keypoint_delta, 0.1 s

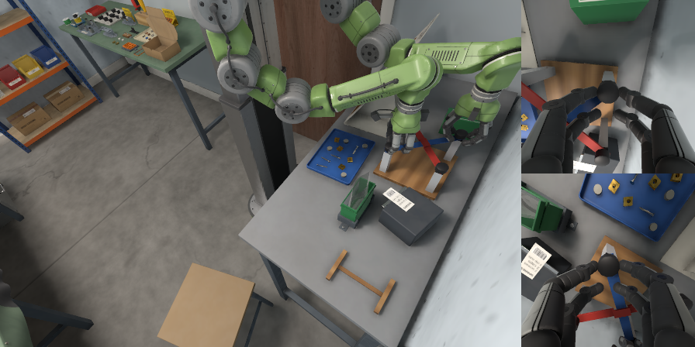R 302 680 578, 0 100 0, 14 0 99, 27, tips 18 -20 147, 18 22 147, -18 15 145, -18 -15 145. L 486 681 585, 0 100 0, 80 0 -60, 27, tips 19 21 147, 18 -22 147, -18 -18 145, -18 17 145. Base. Camera 817, -14 78 61, 98 18 0

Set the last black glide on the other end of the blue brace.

R496501492486499522512499478t500507498i498491498m500499500r500501499 L494500507474500501526500503t500491497i500512497m500506498r500494498 B500500500
